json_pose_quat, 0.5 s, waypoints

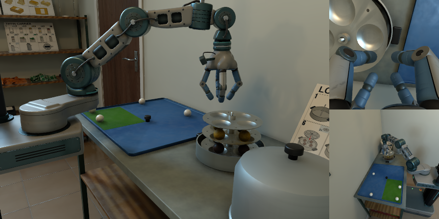R 607 -244 1013, 3 -1 -100, 62 79 1, 44, tips 0 -32 157, 31 0 157, 0 31 157, -31 0 157. Base. Camera -79 -905 1243, 54 79 -29, 83 -56 1
{"arm": {"position": [0.607, -0.244, 1.013], "rotation": [0.014, 0.325, 0.945, -0.002], "gripper": 0.044, "thumb": [0.000, -0.032, 0.157], "index": [0.031, 0.000, 0.157], "middle": [0.000, 0.031, 0.157], "ring": [-0.031, 0.000, 0.157]}, "base": [0.000, 0.000, 0.000]}

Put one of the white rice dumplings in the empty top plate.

{"arm": {"position": [0.672, -0.066, 0.960], "rotation": [-0.001, 0.325, 0.946, 0.003], "index": [0.032, 0.000, 0.157], "ring": [-0.032, 0.000, 0.157]}}
